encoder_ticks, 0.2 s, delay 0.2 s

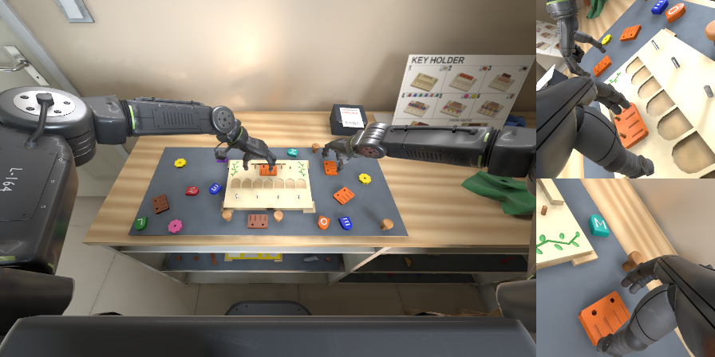R joints 93 48 -122 93 64 -28 40, 580 -220 40, -1 -1 -100, 91 41 -1, 64, tips 13 1 104, 20 77 105, 5 77 105, -8 34 54, -18 33 47. L joints 93 25 -119 81 133 -37 -59, 537 30 65, 1 0 -100, -4 100 0, 65, tips 13 -1 104, 20 -77 105, 5 -79 105, -9 -34 54, -18 -33 48. Torso joints 728. Base. Head 0 54. Camera 128 -2 569, 59 0 -81, 0 -100 0
3103,2599,665,3108,2776,1726,2499,64,13,1,104,20,77,105,5,77,105,-8,34,54,-18,33,47,3110,2338,693,2965,3562,1632,1379,65,13,-1,104,20,-77,105,5,-79,105,-9,-34,54,-18,-33,48,728,0,0,2048,2049,2662

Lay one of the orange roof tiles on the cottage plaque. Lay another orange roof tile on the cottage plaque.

3021,2601,797,2972,3298,1678,1699,64,13,0,104,20,77,105,5,77,105,-8,34,54,-17,32,50,3189,2617,598,3196,3467,1704,1449,65,13,0,104,20,-77,105,5,-78,105,-9,-34,54,-18,-33,49,726,0,0,2048,2049,2662
